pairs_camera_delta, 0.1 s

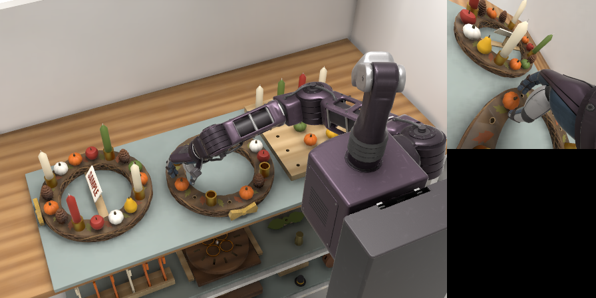R -106 73 1501, 1 69 72, -85 -37 37, 43, tips 13 12 104, 20 67 105, 5 67 105, -9 34 53, -19 33 47. Base. Camera 2074, -1 -69 -72

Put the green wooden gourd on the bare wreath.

position x=+37 y=-29 z=+8 rotation rx=+0.0 ry=+1.0 rz=+1.0 grip=+1 thumb thumb_x=+0 thumb_y=+0 thumb_z=+0 index index_x=+1 index_y=+0 index_z=+0 middle middle_x=+0 middle_y=+0 middle_z=+0 ring ring_x=+0 ring_y=+0 ring_z=+1 little little_x=+1 little_y=+0 little_z=+1 | base forward=+0 left=+0 turn_left=+0.0
